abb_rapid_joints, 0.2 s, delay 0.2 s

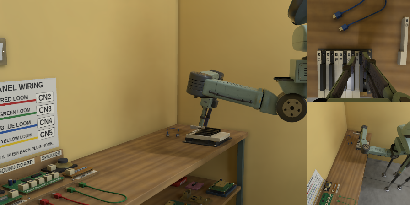R joints 0 102 88 101 94 88 -84, 609 -412 77, 25 -8 -96, -30 -96 0, 18. Torso joints 618. Base. Camera 379 1469 440, 25 -96 -14, -97 -25 0
MoveAbsJ [-0.5,101.6,88.3,100.8,93.5,87.5,-83.7], vmax, fine, tool0;
g_MoveTo 17.6;
Set_torso [618.0];
Set_base [0.0,0.0,0.0];

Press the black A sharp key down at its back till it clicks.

MoveAbsJ [-1.7,102.8,91.4,105.0,103.0,83.9,-87.8], vmax, fine, tool0;
Set_base [0.1,0.0,0.0];
